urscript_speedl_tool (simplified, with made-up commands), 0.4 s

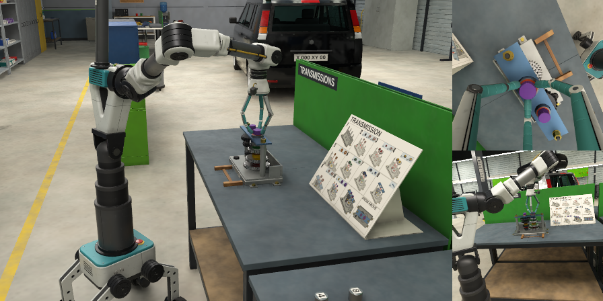R 120 482 1683, 0 100 0, -67 0 74, 34, tips 0 -23 199, 20 11 199, -20 12 199. Base. Camera 665, 0 32 95, 100 0 0

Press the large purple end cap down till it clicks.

speedl(in_tool([0.001, 0.000, -0.010, 0.00, 0.00, 0.00]), a=5)
rq_move(196)
set_thumb([0.000, -0.007, 0.000])
set_index([0.006, 0.003, 0.000])
set_middle([-0.006, 0.003, 0.000])
set_base([0.000, 0.000, 0.000])
